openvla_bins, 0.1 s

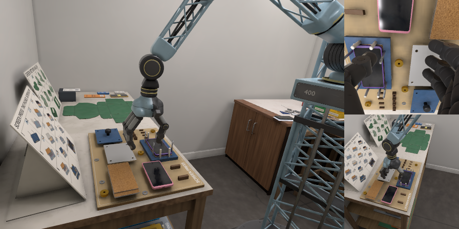R -103 97 800, -11 94 32, -92 3 -40, 88, tips 0 -57 176, 30 54 178, 0 54 178, -30 54 178. Camera 472, 9 -94 -32

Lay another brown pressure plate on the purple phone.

120 136 114 128 128 128 148 128 128 128 128 128 128 128 128 128 128 128 128
